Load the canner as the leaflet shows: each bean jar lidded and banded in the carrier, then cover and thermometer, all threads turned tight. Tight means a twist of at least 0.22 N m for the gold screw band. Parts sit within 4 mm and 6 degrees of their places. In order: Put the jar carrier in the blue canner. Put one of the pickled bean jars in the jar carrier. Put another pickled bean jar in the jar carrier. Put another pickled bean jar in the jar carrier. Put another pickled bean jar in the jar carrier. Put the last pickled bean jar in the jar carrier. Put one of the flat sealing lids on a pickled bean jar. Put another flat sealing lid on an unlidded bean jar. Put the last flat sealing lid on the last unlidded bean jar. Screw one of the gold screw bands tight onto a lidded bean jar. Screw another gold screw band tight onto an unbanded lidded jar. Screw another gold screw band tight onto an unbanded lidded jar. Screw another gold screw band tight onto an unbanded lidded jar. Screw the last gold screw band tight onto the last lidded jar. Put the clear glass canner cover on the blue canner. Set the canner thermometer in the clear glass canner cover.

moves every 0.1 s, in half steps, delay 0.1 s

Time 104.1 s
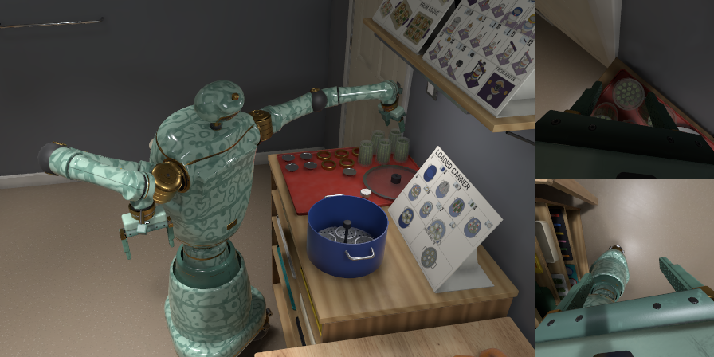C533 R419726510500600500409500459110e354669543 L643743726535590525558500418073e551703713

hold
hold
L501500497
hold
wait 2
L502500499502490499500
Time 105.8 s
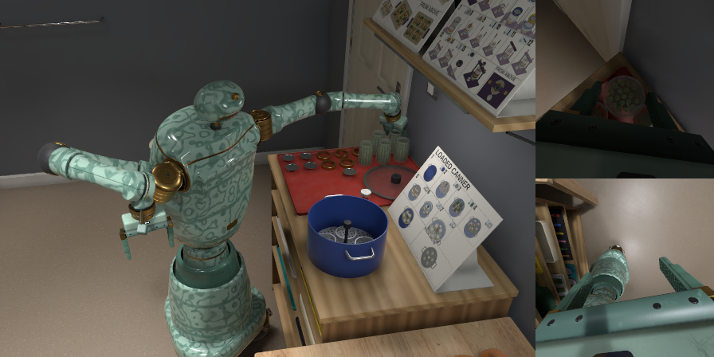C533 R419726510500600500409500459110e354668543 L644754725530590532573500432073e555704709

L498498501500500500460
L498498501500500500460
L500498500500500500460
L500498500500500500490
L500498500500500500490
L500498500500500500490
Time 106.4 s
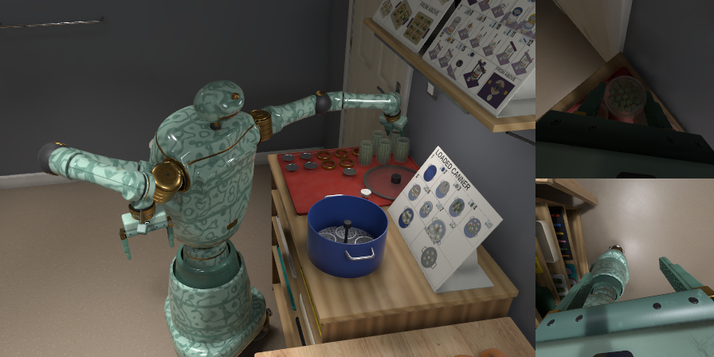C533 R419726510500600500409500459110e354668543 L644754725530590532573500432061e555704709

hold
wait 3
L497478499
L497454499
L499424498
L498400497
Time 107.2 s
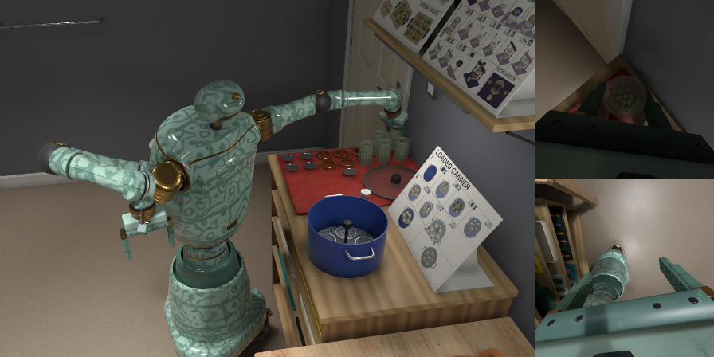C533 R419726510499600500409500459110e354668543 L644747725530590532573500432061e555703709

L498390494500502500500
L495388486500504500500
L486402459500510500500
L476422429502520499500
L468452403502528499500
